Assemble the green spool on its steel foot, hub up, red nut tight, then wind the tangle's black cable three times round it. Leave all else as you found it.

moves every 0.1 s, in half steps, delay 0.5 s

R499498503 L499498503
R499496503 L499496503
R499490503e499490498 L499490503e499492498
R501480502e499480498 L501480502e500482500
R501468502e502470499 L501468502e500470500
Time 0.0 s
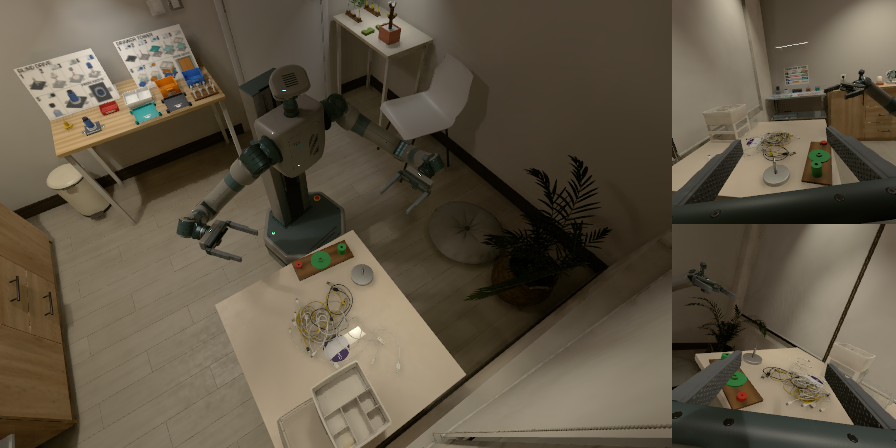C556 R410766409595507470472483406128e333816492 L553757451428510431431497572128e584795567

R501458502e502458499 L501458502e500458500
R499446503e499450498 L499448503e500450500
R499438503e496442495 L499438503e501444497
R500434504e495440493 L500434504e503442497
R500434504e495442493 L500434504e503442497
R499442503e499446498 L499442503e501446497
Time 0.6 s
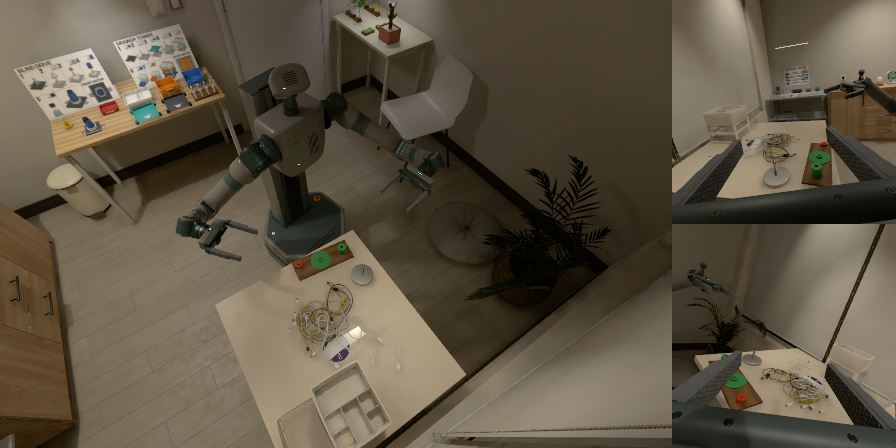C556 R410762408595507470472483406128e333811492 L553753451428510431431497572128e584791567

R499444503e502448499 L501444502e499446498
R501446502e502446499 L501446502e499446498
R501444502e502446499 L501444502e499446498
R501442502e499444498 L499442503e500444500
R499442503e500444500 L499442503e500446500
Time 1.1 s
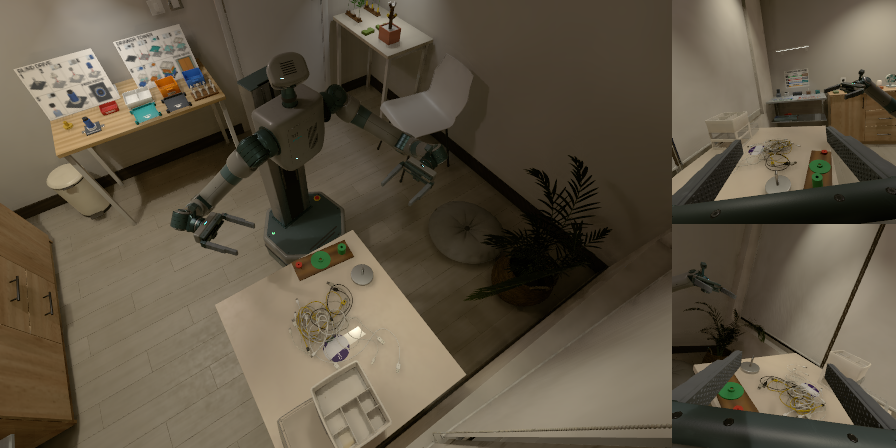C556 R410750409595507470472483406128e332800491 L553741451428510431431497572128e585779567

R499442503e499444498 L499442503e500444500
R499444503e500446500 L500444504e500446500
R499442503e499446498 L500442504e499446498
R500444504e500446500 L499444503e499446498
R500446504e502448499 L499446503e499446498
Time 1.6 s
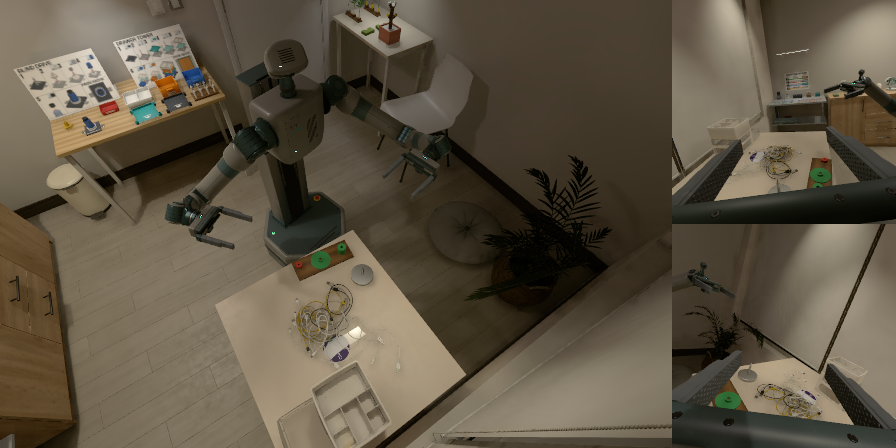C556 R410739408595507470472483406128e332788491 L553730451428510431431497572128e584768566

R500444504e502446499 L499446503e499446498
R501442502e501446497 L501444502e500446500
R501442502e499444498 L501442504e499444498
R499442503e499444498 L499442503e499444498
R499444503e500446500 L499444503e500446500
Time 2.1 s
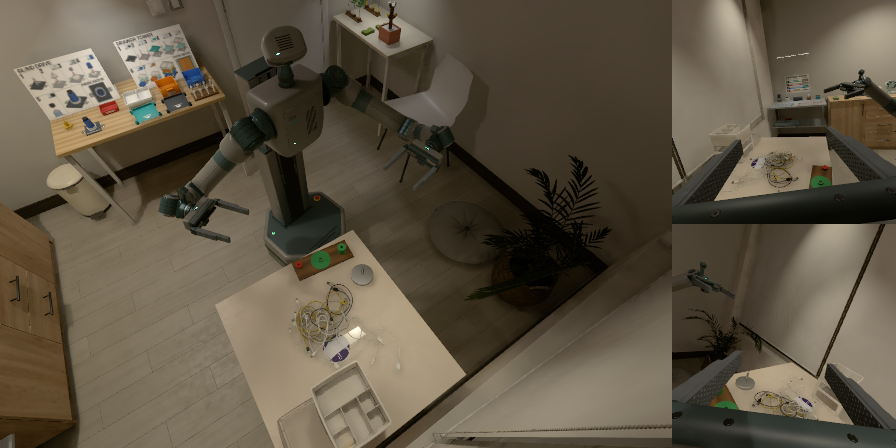C556 R410727409595507470472483406128e332777491 L553718451428510431431497572128e584757566

R499444503e499446498 L499444503e500446500
R499446503e500448500 L500446504e500448500
R499446503e499446498 L501444504e499448498
R500446504e500448500 L500446504e499448498
R500446504e502448499 L499446503e499448498
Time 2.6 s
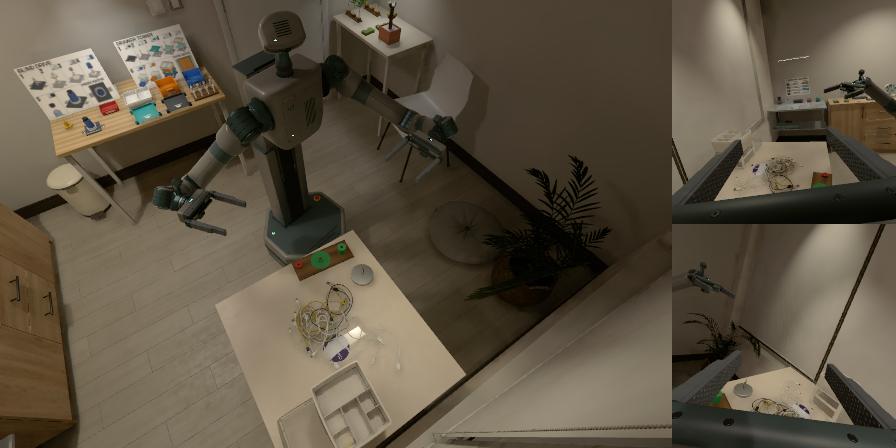C556 R410716409595507470472483406128e332766491 L553707451428510431431497572128e584745566

R501448504e503448501 L499448503e498448501
R501454502e506450504 L499454503e496450501
R501464502e506458504 L499464503e496460501
R499474503e503472503 L500476504e498474501
hold
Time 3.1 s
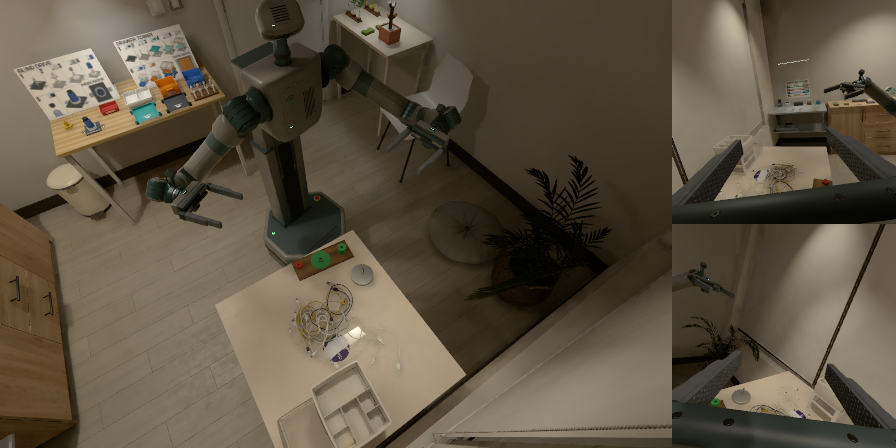C556 R410705409595507470472483406128e332755491 L553696451428510431431497572128e584734567

hold
L501496502
hold
hold
hold
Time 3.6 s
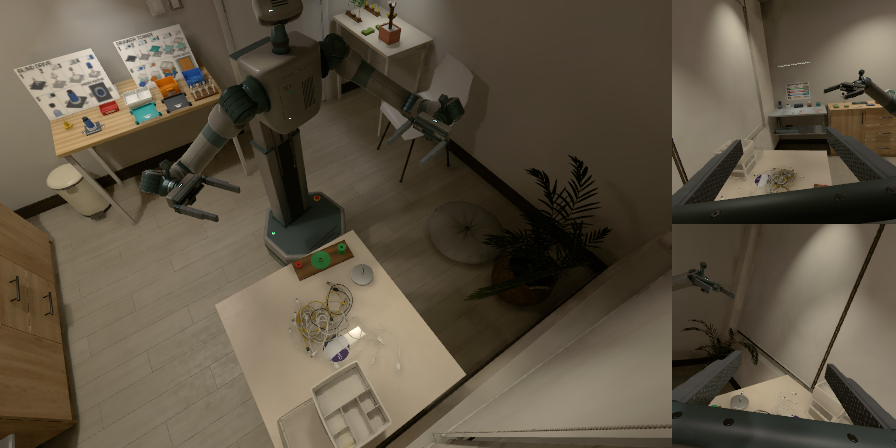C556 R410698409595507470472483406128e333747492 L553689451428510431431497572128e584727567

B500499500
B500494501
L499496503 B501484502
B502473503
B502464504
B502455505
B503447505
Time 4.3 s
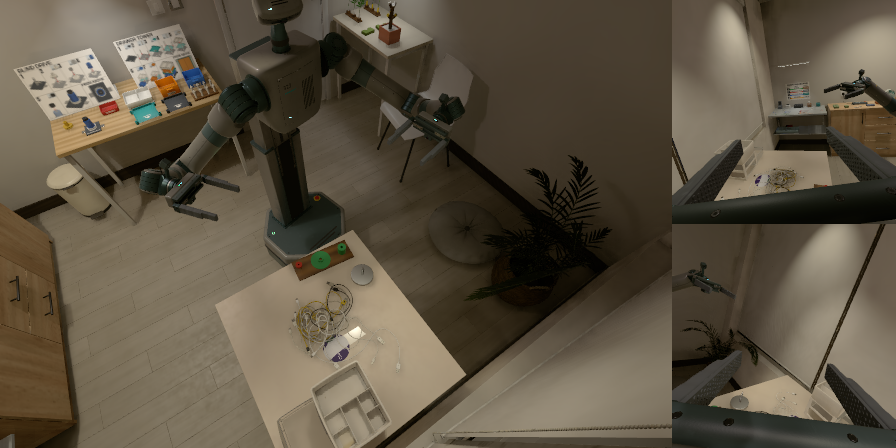C556 R410697408595507470472483406128e332747491 L553688451428510431431497572128e583727566

B503441506
B503437507
B504434508
B504433507
B504433507
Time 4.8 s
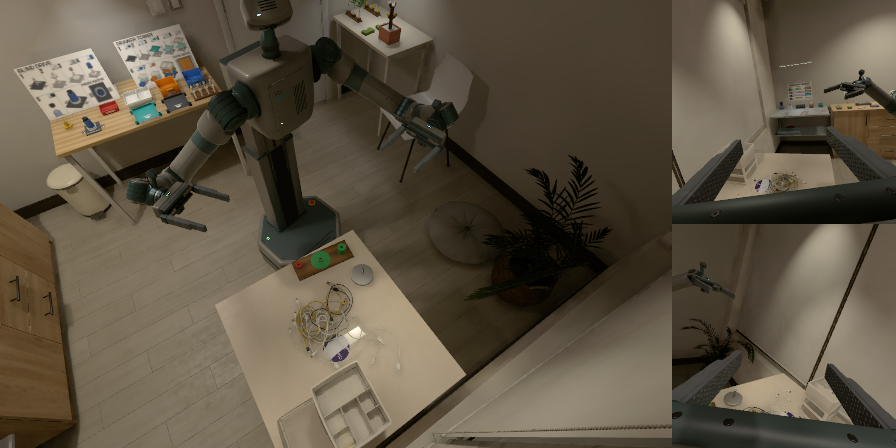C556 R400697394596507472473483405128e319747474 L543688439429510430430497571128e569727553

B504436507
B503440507
B503446506
B502453505
B502462504
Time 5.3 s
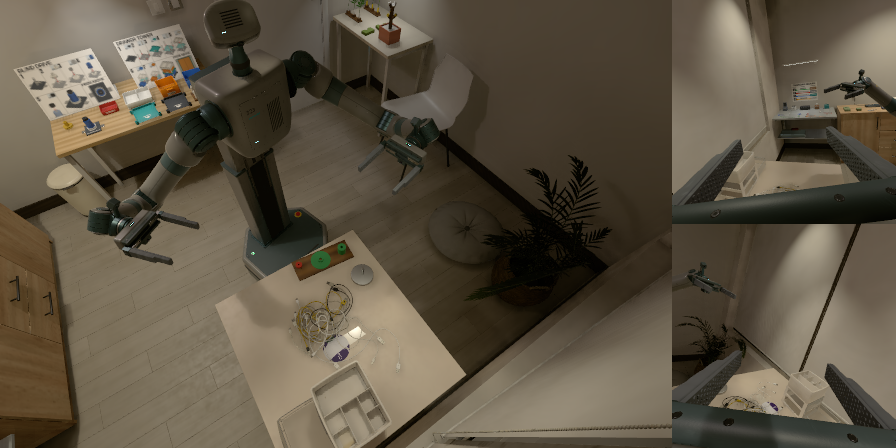C556 R381697366596507474476483404128e298747444 L523688415431510428428497569128e546727529

B502472503
B501482502
B500492501
hold
hold
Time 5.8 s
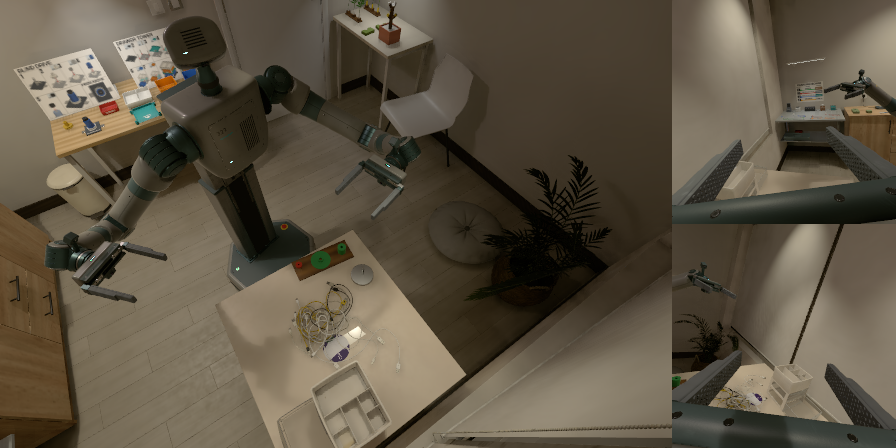C556 R366697342597507476478483404128e282747420 L506688394433511427426497567128e528727511

hold
hold
hold
hold
hold
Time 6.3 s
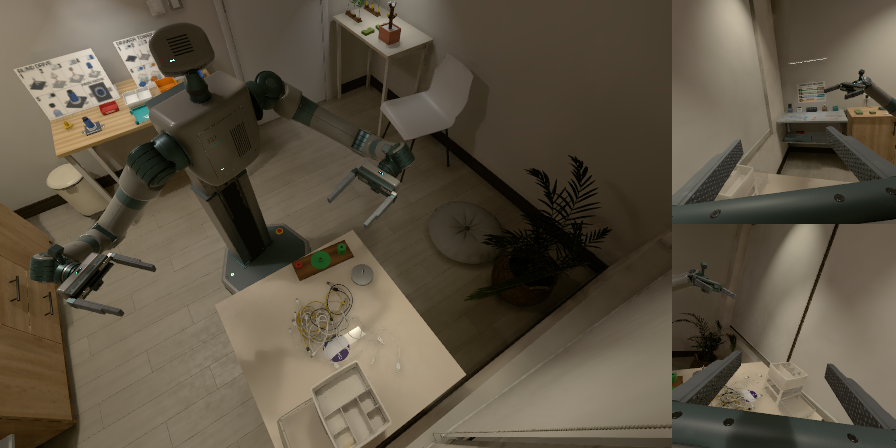C556 R363697337597507477478483404128e280747415 L503688390433510426426497567128e525727508

hold
hold
hold
hold
hold
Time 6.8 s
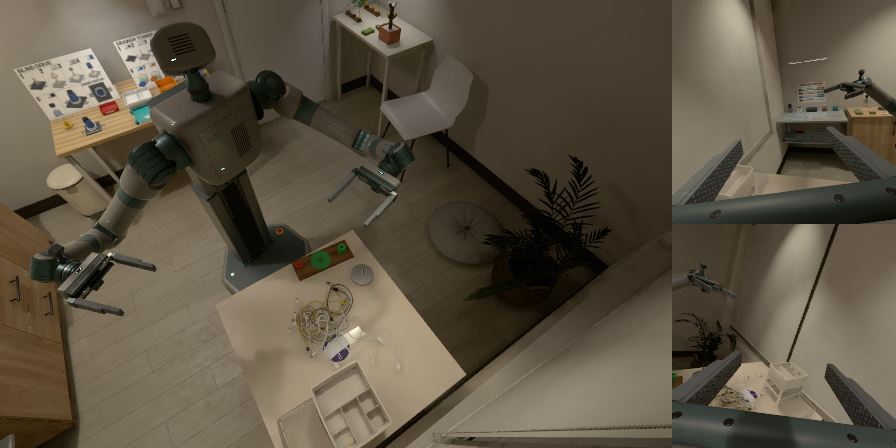C556 R363697337597507477478483404128e280747415 L503688389433511426426497567128e525727507

R501498504
R506498504499498498500
R512498504499496496500
R519500504499496496500
R525500503498494494500e509506490
R529500504497492493500e508506488
R536500505496490491500e511508485
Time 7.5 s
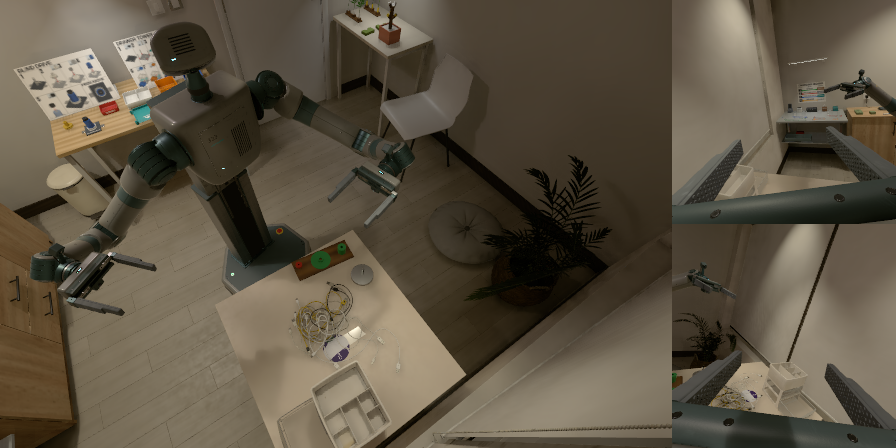C556 R363697337597507477478483404128e280747415 L503688390433510426426497567128e525727507

R541500506498490490500e517512483
R548500507498488488500e520514480
R555500509497488486500e524516478
R562500511497486486500e527518475
R567500513496486484500e528518472
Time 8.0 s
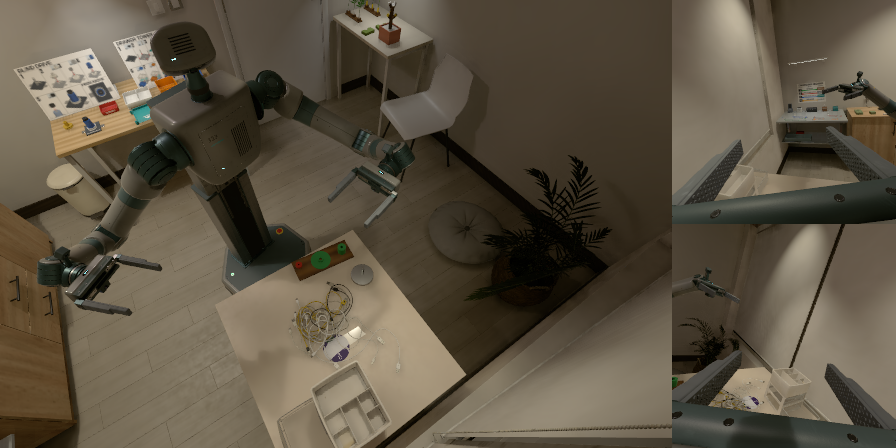C556 R368698338598502482482483403128e282749413 L503688390433510426426497567128e525727507

R570498514496484484500e532518471
R575498516495484482500e534518470
R580498519495484482500e537518467
R584498524497484482500e538520466
R587496527497484482500e540520465
